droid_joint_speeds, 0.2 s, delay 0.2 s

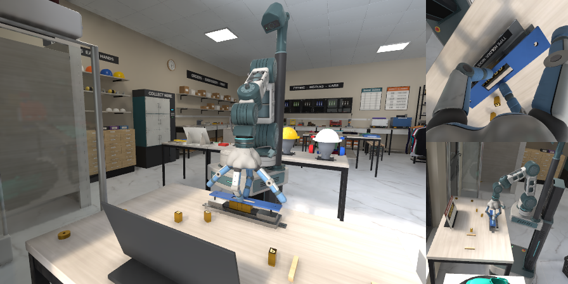R joints -96 71 2 132 -1 45 5, 297 283 73, 1 1 -100, 94 34 1, 25, tips 0 -25 155, 123 0 138, 0 20 154, -126 0 136. Torso joints 595. Base. Camera 765 706 324, -62 -77 -12, -78 63 1

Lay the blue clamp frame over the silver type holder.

[0.00, 0.00, 0.00, 0.01, 0.01, 0.00, -0.03, 0.93, 0.000, 0.000, 0.000, 0.000, 0.000, 0.000, 0.000, 0.000, 0.000, 0.000, 0.000, 0.000, 0.000, 0.000, 0.000, 0.00]
